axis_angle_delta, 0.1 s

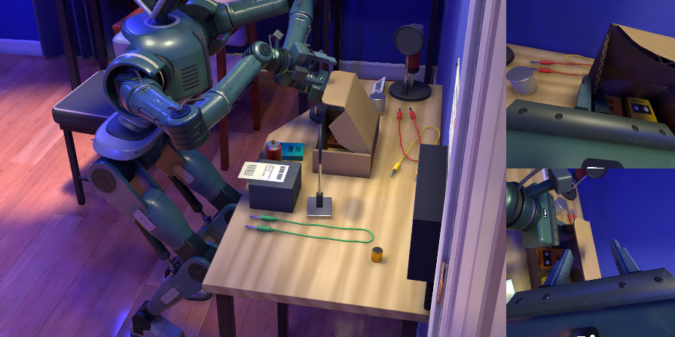R 495 -8 1034, 66 63 -40, 50 3 86, 63. L 557 85 912, 95 5 -31, 4 -100 -2, 2. Base. Camera 924 -1704 1848, -30 79 -54, 94 33 -4

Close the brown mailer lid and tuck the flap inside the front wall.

right position: -0.2 -0.3 0.7; rotation: -0.10 0.99 0.00 9.2; gripper: 4.7
left position: 0.0 0.0 -0.1; rotation: -0.24 -0.78 0.58 0.9; gripper: 0.0
base: 0.0 0.0 0.0
